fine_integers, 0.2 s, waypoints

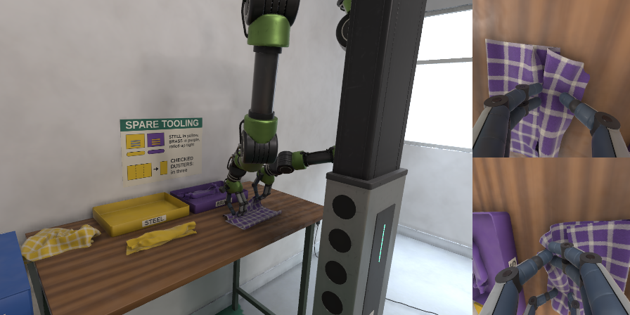R 413 -133 904, 33 0 -94, -94 -7 -33, 0, tips 0 -6 144, 12 4 146, -12 4 146. L 408 4 861, -24 -1 -97, 97 7 -24, 25, tips 0 21 145, 12 -21 147, -12 -21 147. Base. Camera -430 777 1344, 73 -66 -21, -66 -75 4
41338,-13321,90410,-21124,19712,-3546,0,0,-639,14438,1151,415,14617,-1152,433,14611,40768,393,86149,-20158,-21645,2553,2475,0,2060,14496,1151,-2112,14669,-1152,-2138,14673,0,0,0

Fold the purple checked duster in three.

43196,-13165,90393,-21214,19781,-3426,0,0,1731,13063,1151,-1476,13573,-1151,-1473,13580,42529,616,85979,-20354,-21858,2181,2815,0,2467,14600,1152,-2099,14674,-1152,-2123,14676,5,-10,-1
